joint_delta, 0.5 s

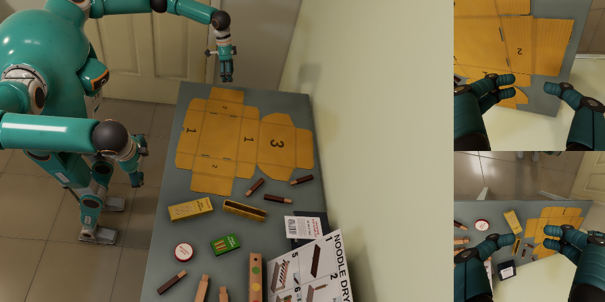R joints 15 125 -6 94 -33 77 85, 386 -417 1135, 13 39 -91, -13 92 37, 40, tips 0 -29 129, 12 28 130, -12 28 130. L joints 80 50 -53 74 82 -78 -58, 624 174 965, 24 -25 -94, 15 96 -22, 40, tips 0 30 130, 12 -28 131, -12 -28 131. Torso joints 474. Base. Camera 556 -1010 1956, 5 63 -77, 99 3 10

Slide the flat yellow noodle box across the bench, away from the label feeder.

R528410448521718353363501t500500500i500500500m500500500 L501501500500500500500499t500500500i500500501m500500501 B500500500
